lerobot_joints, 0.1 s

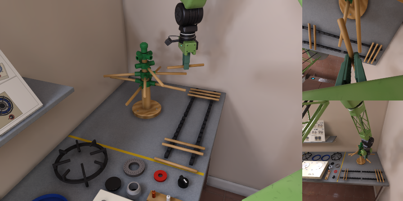R joints 6 46 109 0 26 -79, 822 -76 237, -1 0 -100, 96 -29 -1, 10. Torso joints 871. Base. Camera 24 465 688, 76 -35 -54, -43 -90 -3
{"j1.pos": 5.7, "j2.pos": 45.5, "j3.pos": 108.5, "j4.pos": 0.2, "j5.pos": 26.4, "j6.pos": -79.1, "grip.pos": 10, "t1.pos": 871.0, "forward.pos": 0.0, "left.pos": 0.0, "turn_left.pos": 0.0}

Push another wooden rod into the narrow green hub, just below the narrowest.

{"j1.pos": 5.2, "j2.pos": 47.7, "j3.pos": 100.9, "j4.pos": -0.6, "j5.pos": 31.3, "j6.pos": -86.0, "grip.pos": 0, "t1.pos": 871.0, "forward.pos": -0.1, "left.pos": 0.0, "turn_left.pos": 0.0}
